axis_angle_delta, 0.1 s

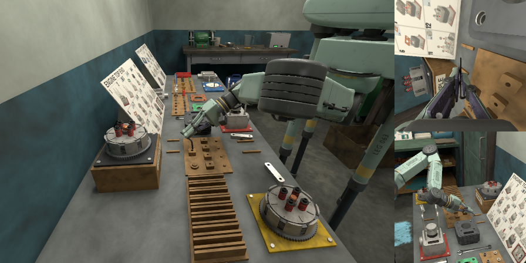R 523 -352 65, 74 -33 -59, -54 24 -81, 5. Base. Camera 903 116 431, -58 -64 -51, -75 67 1

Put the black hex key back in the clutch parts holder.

position: 0.1 0.0 1.9; rotation: -0.16 -0.91 0.39 0.3; gripper: 0.0
base: 0.0 0.0 0.0
